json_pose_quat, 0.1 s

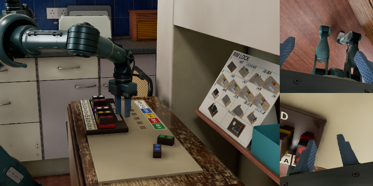R 314 -457 844, 0 0 -100, -17 -99 0, 39. L 311 167 1076, 0 0 -100, 0 -100 0, 110. Base. Camera -701 -1288 1294, 77 57 -27, 60 -80 1
{"right": {"position": [0.314, -0.457, 0.844], "rotation": [0.000, 0.997, -0.083, 0.001], "gripper": 0.039}, "left": {"position": [0.311, 0.167, 1.076], "rotation": [0.001, 1.000, 0.001, 0.000], "gripper": 0.110}, "base": [0.000, 0.000, 0.000]}

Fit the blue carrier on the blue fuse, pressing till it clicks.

{"right": {"position": [0.297, -0.503, 0.844], "rotation": [0.000, 1.000, 0.004, 0.001]}}
